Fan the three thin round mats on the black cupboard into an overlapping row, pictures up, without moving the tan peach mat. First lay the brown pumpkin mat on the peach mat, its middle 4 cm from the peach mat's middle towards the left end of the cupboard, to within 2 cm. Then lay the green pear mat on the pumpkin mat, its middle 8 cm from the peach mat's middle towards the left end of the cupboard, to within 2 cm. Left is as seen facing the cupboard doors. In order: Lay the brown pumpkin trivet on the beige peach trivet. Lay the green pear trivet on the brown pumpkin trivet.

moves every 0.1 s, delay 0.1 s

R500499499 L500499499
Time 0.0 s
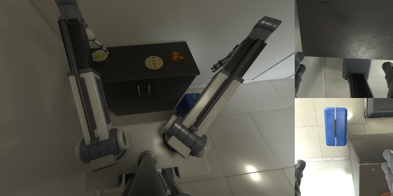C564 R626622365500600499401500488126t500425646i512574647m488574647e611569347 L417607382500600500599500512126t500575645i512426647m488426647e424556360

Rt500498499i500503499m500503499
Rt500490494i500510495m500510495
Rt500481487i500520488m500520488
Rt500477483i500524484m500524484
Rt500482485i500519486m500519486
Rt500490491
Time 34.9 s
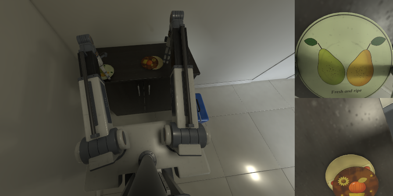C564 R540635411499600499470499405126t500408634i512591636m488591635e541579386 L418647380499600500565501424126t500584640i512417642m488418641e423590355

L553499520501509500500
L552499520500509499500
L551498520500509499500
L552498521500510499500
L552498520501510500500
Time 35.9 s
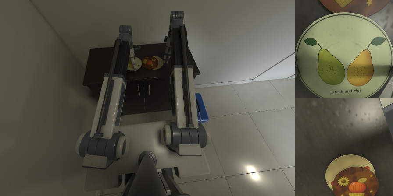C564 R540635411499600499470499405126t500408634i512591636m488591635e541579386 L471647403499600500538501407126t500584640i512417642m488418641e467589376

L548503518501510499500
L544507517501510499500
L535512513500509499500
L526514510500508500500
L514510504501506500500
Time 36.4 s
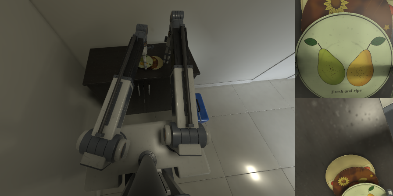C564 R540635411499600499470499405126t500408634i512591636m488591635e541579386 L493651412500600500522500402126t500584640i512417642m488418641e486592386

hold
hold
hold
hold
hold
hold
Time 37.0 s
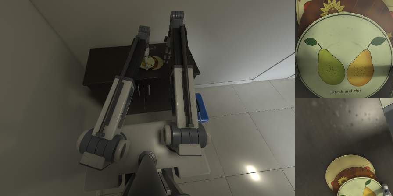C564 R540635410499600499470499405126t500408634i512591636m488591635e541579386 L495653412500600501518501402126t500584640i512417642m488418641e490594387

L499497499
hold
L499498499
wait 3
L501500499
L502500498t500494503i500509504m500504502
L503501498
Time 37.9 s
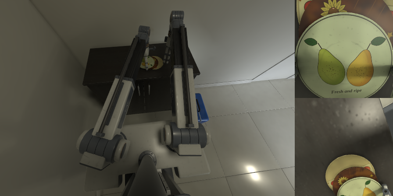C564 R540635411499600499470499405126t500408634i512591636m488591635e541579386 L495653413500600501518501402126t500584640i512417642m488418641e490594387

L502501498
L501502499
L500502499
L500503499
L500498499
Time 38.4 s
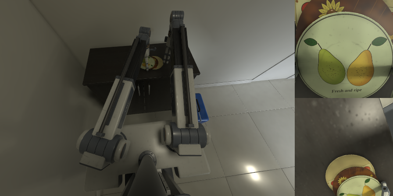C564 R540635410499600499470499405126t500408634i512591636m488591635e541579386 L496655413500600501518501402126t500585640i512417642m488418642e490596387

hold
hold
Lm500502501
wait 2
Lt500494503i500507503
L500498498t500498501i500503501m500501500
Lt500501500i500499500m500499500
L500497499t500502499i500498499m500498499
L500492499t500503498i500497498m500497498
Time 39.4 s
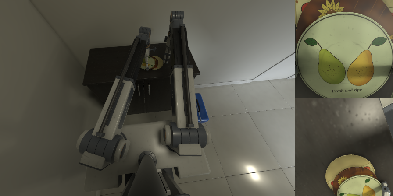C564 R540635410499600499470499405126t500408634i512591636m488591635e541579386 L496654412500600501518501402126t500586639i512416642m488417641e490596387

L499487499t500504497i500496497m500496497
L499480499t500506494i500491493m500492494
L498474498t500505496i500493494
L494466492
L486461485
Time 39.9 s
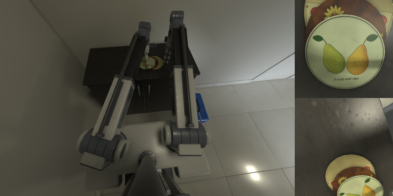C564 R540635410499600499470499405126t500408634i512591636m488591635e541579386 L496646412500600501518501402126t500593634i512409635m488410636e490590387

L477464476m500499499
L472472472
L480484480
L492493491
L499498498499500500500
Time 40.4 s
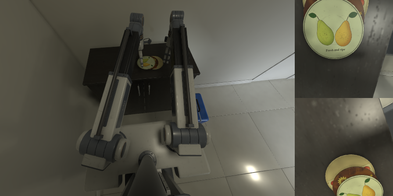C564 R540635411499600499470499405126t500408634i512591636m488591635e541579386 L486632402500600502518502402126t500594633i512408634m488408635e482577378

hold
hold
L500499499
hold
hold
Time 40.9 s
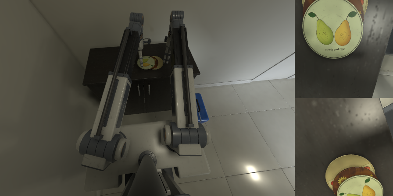C564 R540635411499600499470499405126t500408634i512591636m488591635e541579386 L486632402500600501518501402126t500594633i512408634m488408635e481577378

hold
hold
hold
hold
hold
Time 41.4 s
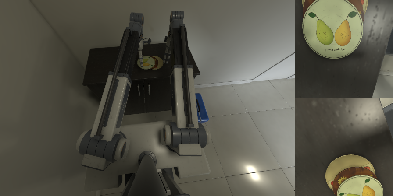C564 R540635411499600499470499405126t500408634i512591636m488591635e541579386 L486633402500600501518501402126t500594633i512408634m488408635e481577378

done
